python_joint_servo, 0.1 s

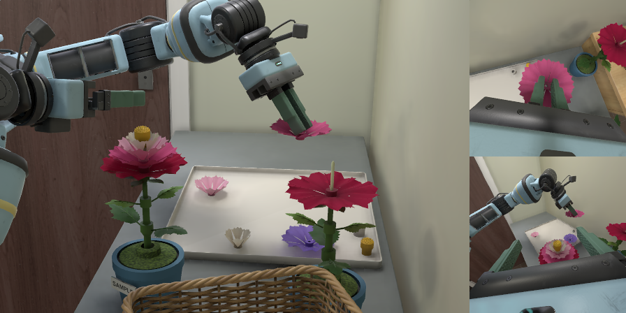R joints 93 35 -30 138 -109 65 21, 418 -35 351, 43 88 -21, 90 -42 10, 110. L joints 129 37 -78 83 -99 72 22, 684 178 254, 55 -27 -79, -44 -90 0, 14. Torso joints 365. Camera 741 -951 619, -14 93 -35, 99 15 0
right.servo_j([1.626, 0.610, -0.524, 2.411, -1.908, 1.140, 0.363])
right.gripper.move(0.110)
left.servo_j([2.243, 0.648, -1.367, 1.457, -1.728, 1.261, 0.384])
left.gripper.move(0.014)
torso.move(0.365)

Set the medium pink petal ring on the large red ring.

right.servo_j([1.642, 0.607, -0.520, 2.407, -1.901, 1.146, 0.367])
left.servo_j([2.316, 0.515, -1.399, 1.337, -1.698, 1.266, 0.401])
left.gripper.move(0.010)
torso.move(0.361)
